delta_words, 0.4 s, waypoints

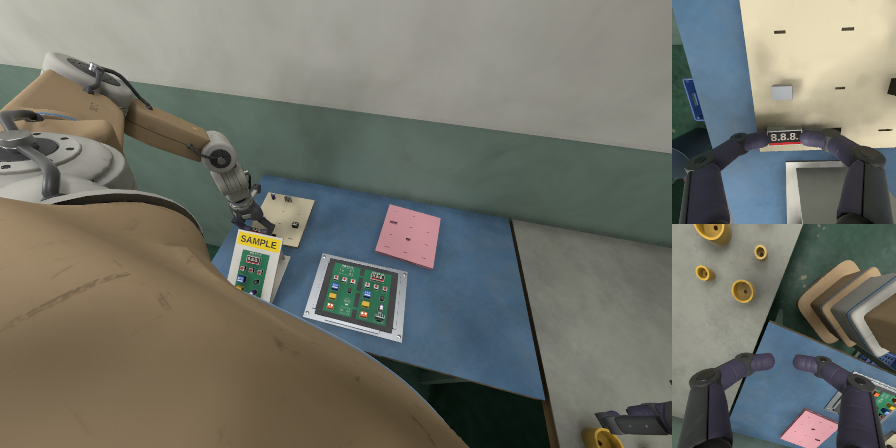R 418 454 -28, 0 100 0, -99 0 -14, 18, tips 0 -18 130, 0 17 131. L -251 641 415, 0 100 0, 98 0 -22, 30, tips 0 24 129, 0 -22 129. Base. Head 40 55. Camera 655, 0 82 57, 100 0 0

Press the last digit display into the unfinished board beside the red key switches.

R right 0 tipaway 0 close 1t500500500i500499499 L up 5 close 15t500482492i500526486 B500500499 E499500
